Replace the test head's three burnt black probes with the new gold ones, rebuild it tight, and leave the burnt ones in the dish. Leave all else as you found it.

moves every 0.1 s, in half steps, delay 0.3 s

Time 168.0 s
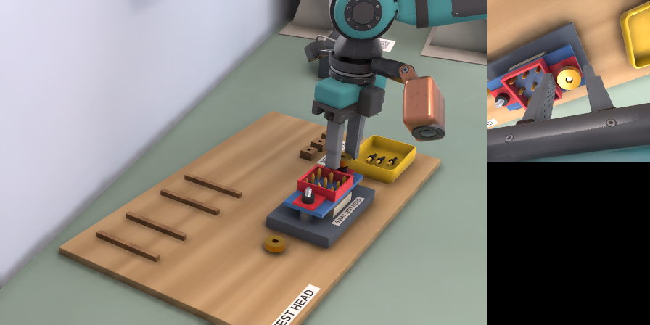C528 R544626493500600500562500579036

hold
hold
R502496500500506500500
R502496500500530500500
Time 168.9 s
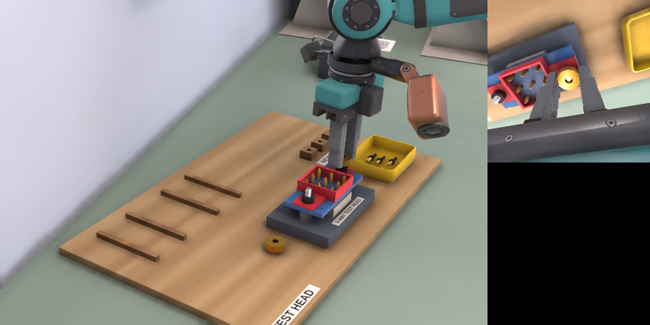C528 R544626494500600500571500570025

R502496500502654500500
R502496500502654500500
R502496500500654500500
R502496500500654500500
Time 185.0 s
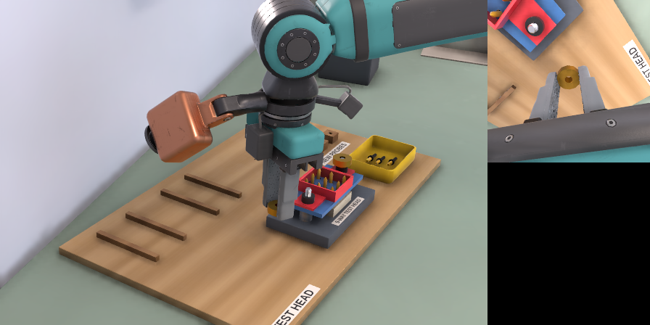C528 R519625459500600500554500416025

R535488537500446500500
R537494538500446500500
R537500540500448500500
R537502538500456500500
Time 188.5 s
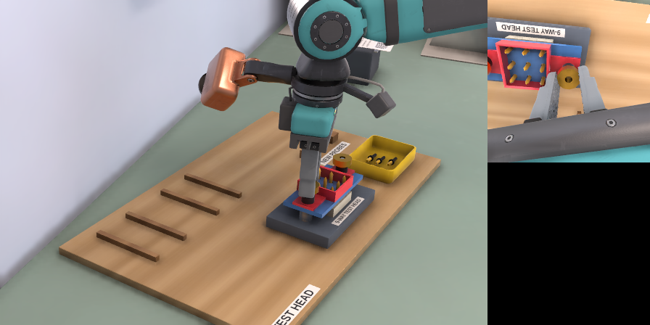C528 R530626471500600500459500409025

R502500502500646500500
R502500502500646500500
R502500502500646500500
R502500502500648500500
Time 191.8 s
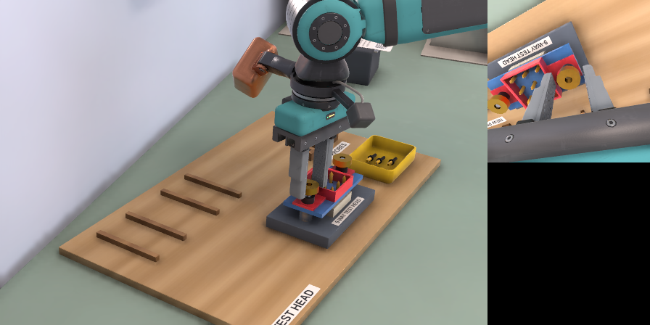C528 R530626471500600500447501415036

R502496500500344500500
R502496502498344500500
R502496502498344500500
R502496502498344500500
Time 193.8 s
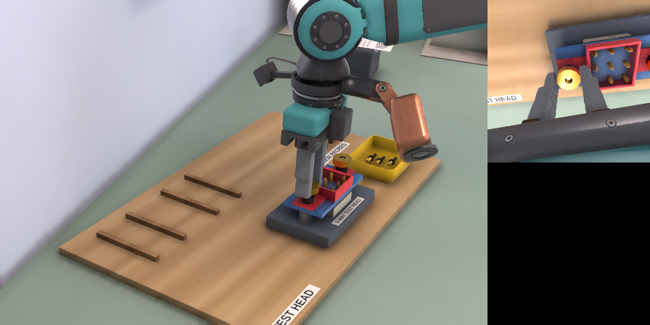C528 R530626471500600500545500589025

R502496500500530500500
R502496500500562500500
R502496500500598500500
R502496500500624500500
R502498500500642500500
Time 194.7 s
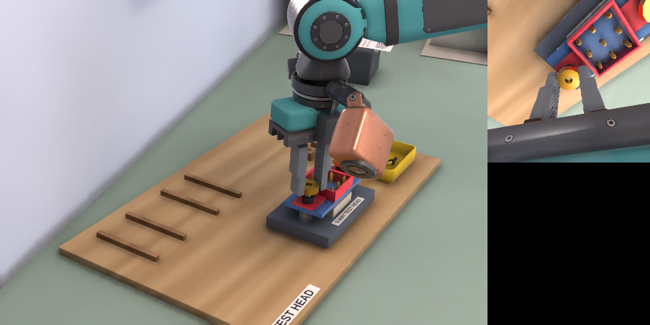C528 R530626471500600500596500529025

R502496500500654500500
R502496500500654500500
R502496500500654500500
R502498500500654500500
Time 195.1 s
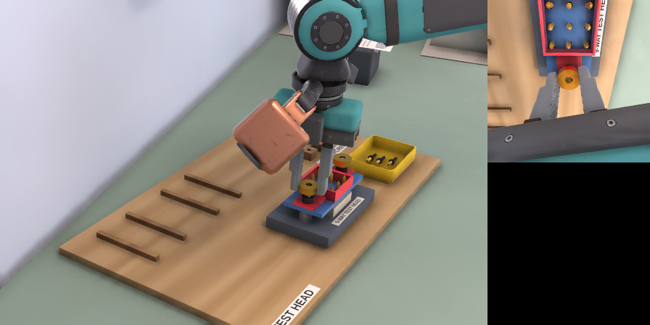C528 R530626471500600500587500450025

R500498500500654500500
R500498500500656500500
R500498500500656500500
R500496500500656500500
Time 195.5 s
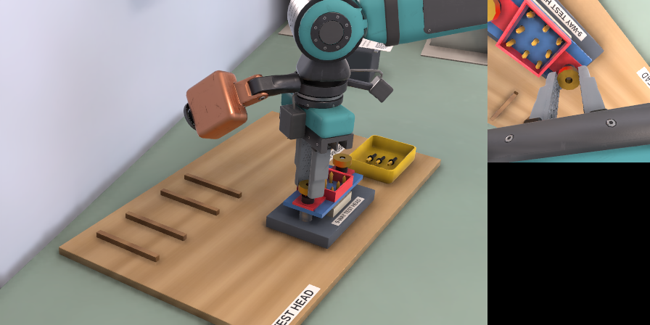C528 R530626471500600500523500403025

R500496500500654500500
R500496502500654500500
R500496502500654500500
R500496502500654500500
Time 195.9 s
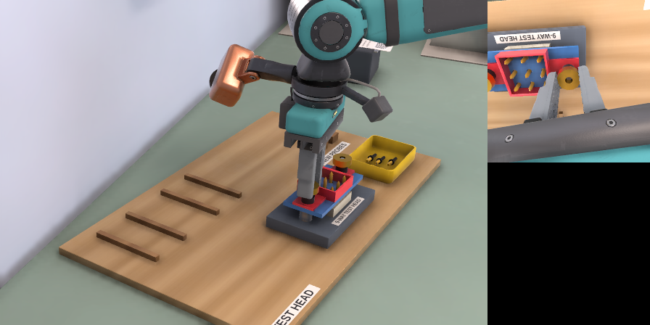C528 R530626470500600500444500417025

R500496502500654500500
R502496502500654500500
R502498502500654500500
R502498502500656500500
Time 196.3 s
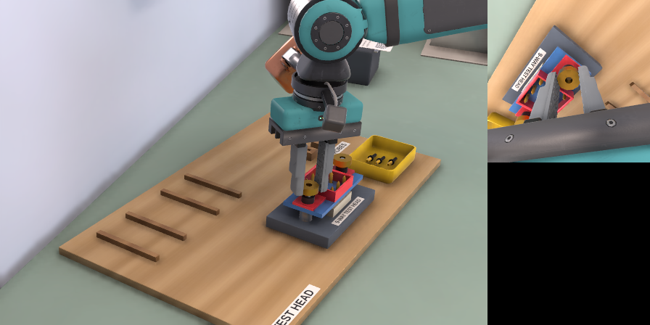C528 R530626470500600500401500484025

R502498502500652500500
R502496502500640500500
R502496502500618500500
R502496502500586500500
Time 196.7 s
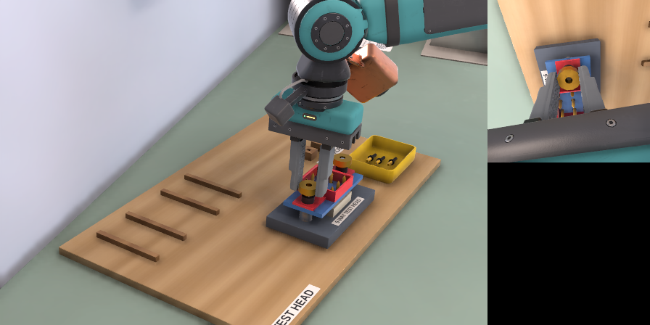C528 R530626470499600500421500561025

R502496502500554500500
hold
R502496502500512500511
hold
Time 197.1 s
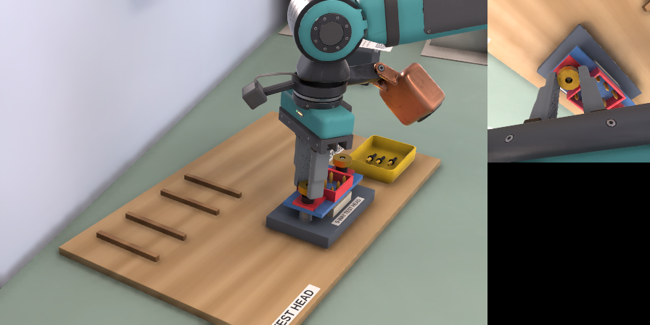C528 R530626470500600500464500593025

hold
hold
hold
hold
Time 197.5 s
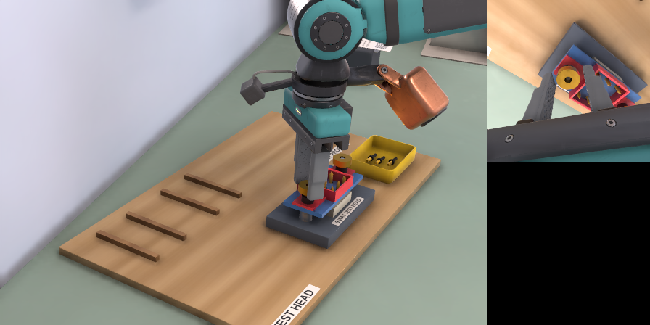C528 R530626471500600500469500595036

R502498500500470500500
R502498500500438500500
R502498500500398500500
R504498501500372500500
R504498501500356500500
R504496501500348500500
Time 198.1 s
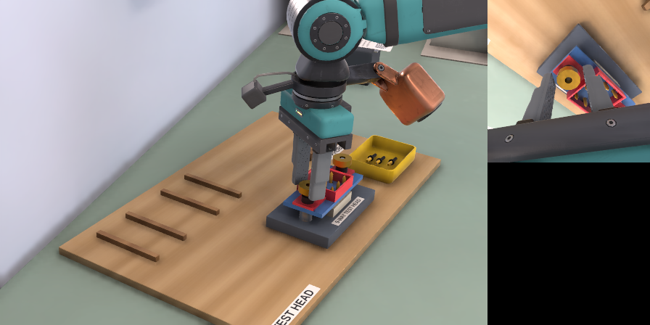C528 R530626470500600500446500584036

R502496500500346500500
R502496500500344500500
R502498500500344502500
R502498502500344502500
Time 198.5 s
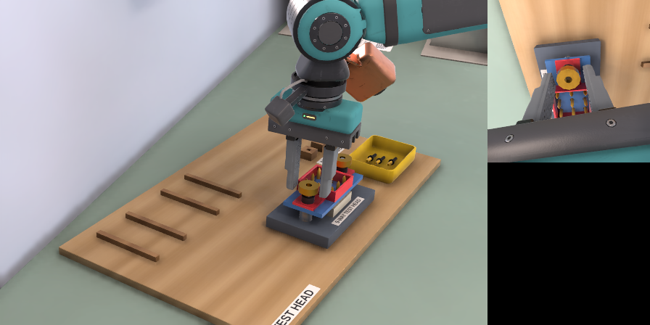C528 R530626471500600500403500522036

R504498501500346502500
R504496501500346500500
R502496500498346500500
R502496500498344500500
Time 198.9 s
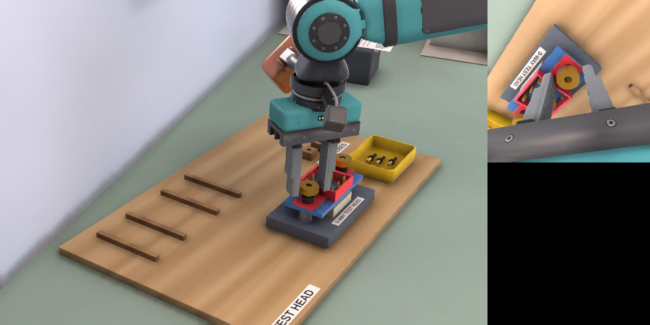C528 R530626471500600500418500443036

R502498500498344500500
R502498502498344502500
R502498502498344502500
R502496502498344502500
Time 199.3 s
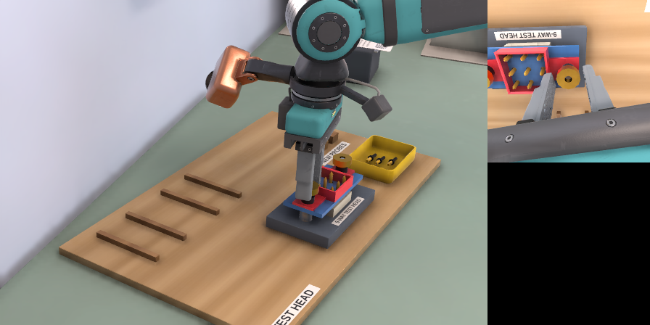C528 R530626470501600500486500401036

R502496502500344500500
R502496500500346500500
R502498500500346500500
R504498499498346500500
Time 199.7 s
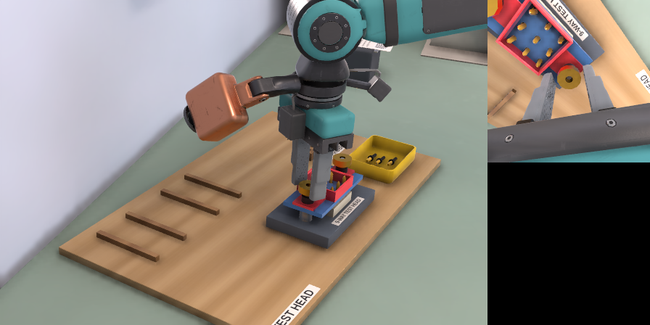C528 R530626471500600500563500423036

R504498501498344500500
R502496502500344500500
R502496502500344500500
R502496500500348500500
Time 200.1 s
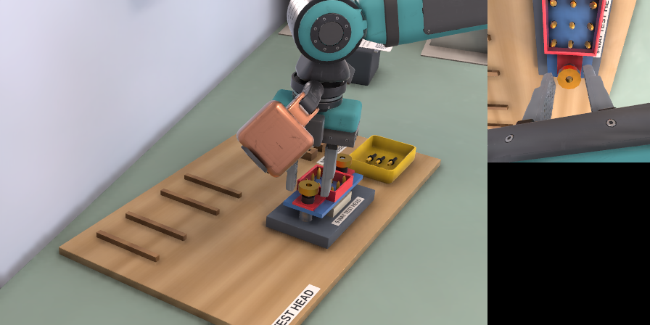C528 R530626470500600500600500494036

R502498500500360498500
R502498500500382500500
R502498502500418500500
hold
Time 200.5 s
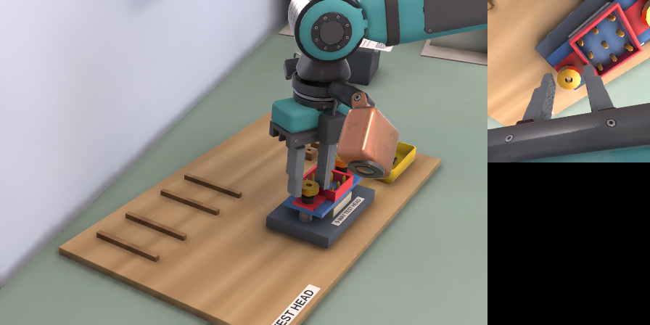C528 R530626470499600500573501568036

hold
R502498500502494500464
hold
hold
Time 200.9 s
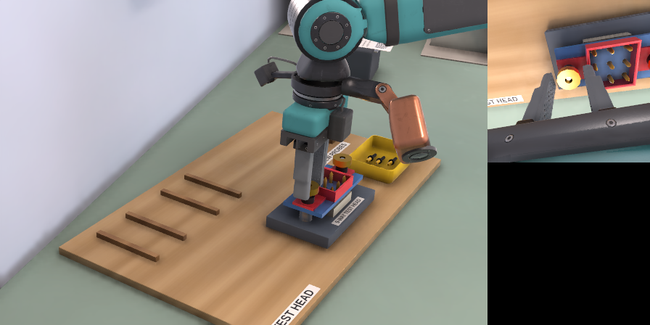C528 R530626471500600500545501589036

hold
R502496500500506500500
R502496500500530500500
R502498500500562500500
R502498500500598500500
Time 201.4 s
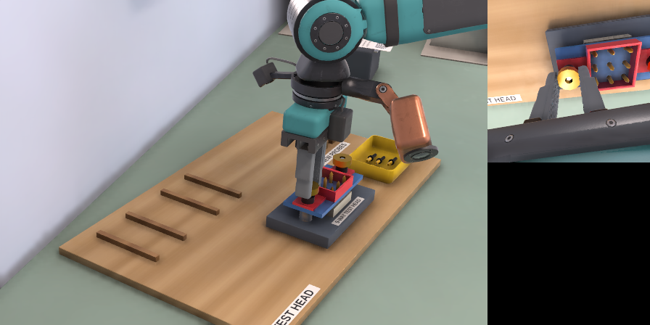C528 R530626471500600500544500590025

R502498500500626500500
R502498500500644500500
R502498500500652500500
R502498500500654500500
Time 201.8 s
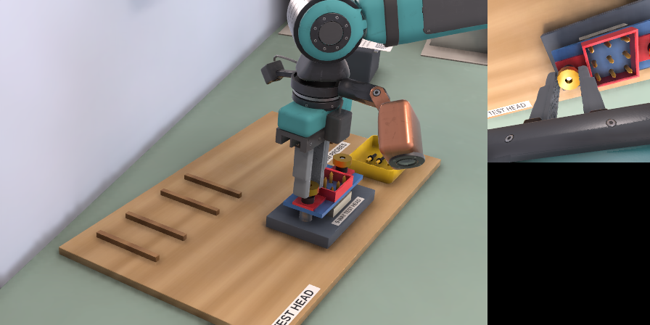C528 R530626471500600500571500571025

R502498500500654500500
R502498500500656500500
R502498500500656500500
R502498500500656500500
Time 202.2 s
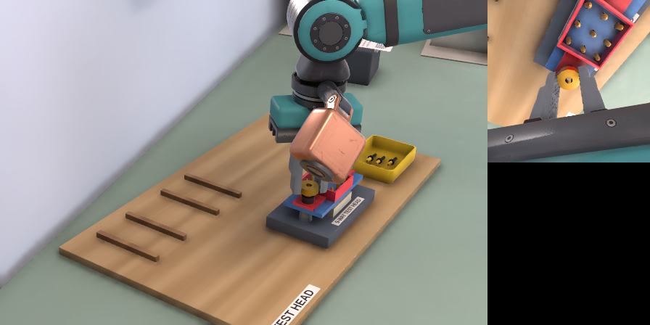C528 R530626471500600500600500499025

R502498500500656500500
R500498500500656502500
R500498500500656502500
R500498500500656502500
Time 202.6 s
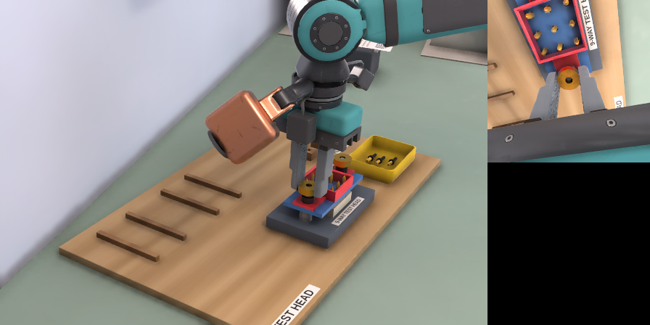C528 R530626471500600500560500420025

R500498500500654500500
R500498500500654500500
R500498500500656500500
R500498502500656500500
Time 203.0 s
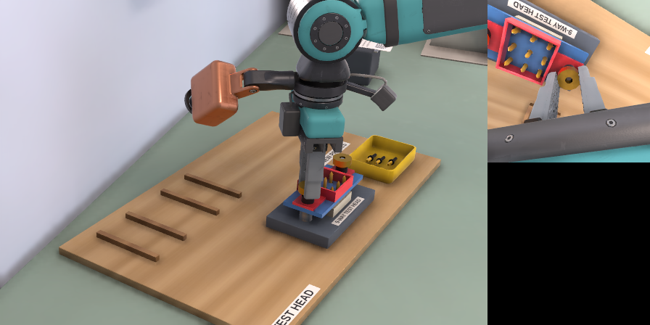C528 R530626470500600500492500400025

R500498502502656500500
R500498502502656500500
R500498502502656500500
R502498502500656500500
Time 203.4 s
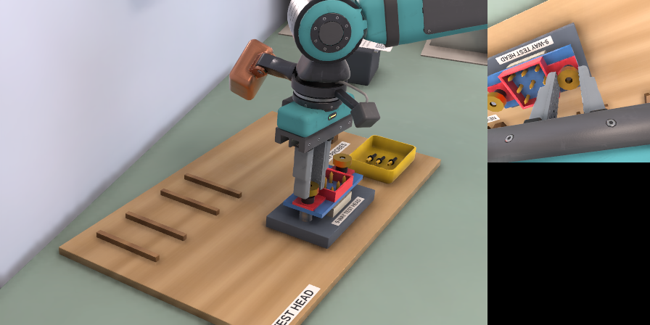C528 R530626470500600499422500438025

R502498502500656500500
R502498502500654498500
R502498502500652498500
R502498502500640498500
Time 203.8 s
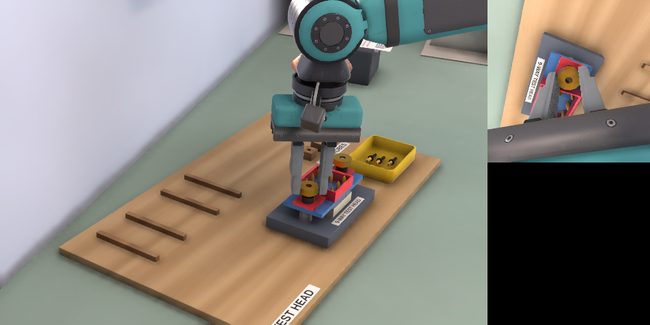C528 R530626470499600500401500515025

R502498502500620498500
R502498502500586498500
R502496502500554500500
R502496502500528500500
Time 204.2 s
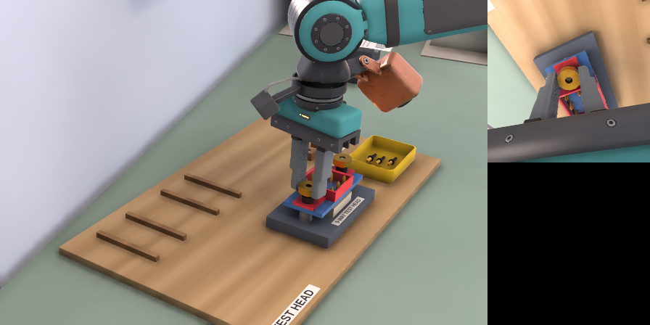C528 R530626470499600500440500580025

R502496502500514500511
hold
hold
hold
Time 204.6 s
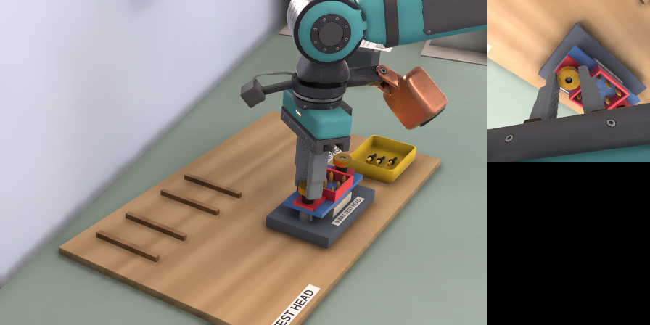C528 R530626470500600500467500594025

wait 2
R504498499500470500500
R504498499500436500500
R504498499500398500500
R502498502500372500500
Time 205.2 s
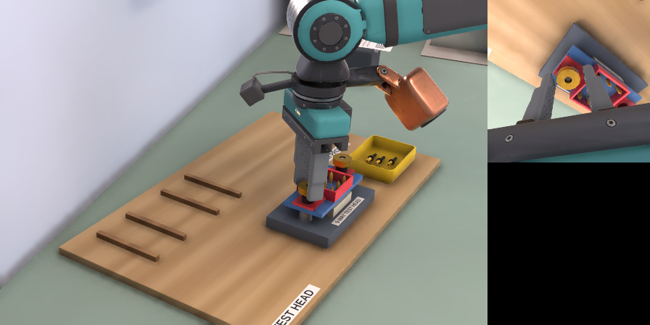C528 R530626471500600500469500595036

R502498502500356500500
R502498502500348500500
R502496500500346500500
R502496500500344502500
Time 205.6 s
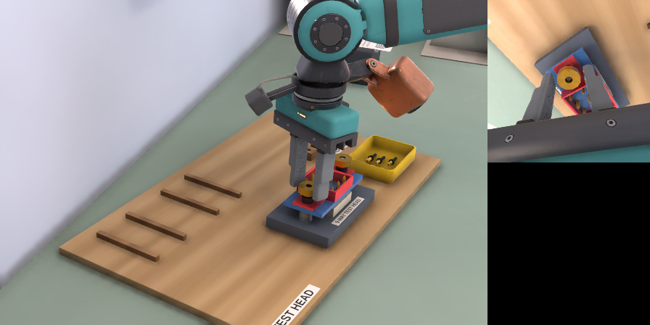C528 R530626471500600500426500567036

R502496500500344502500
R504498501500344502500
R504498501500344500500
R504498501500346500500
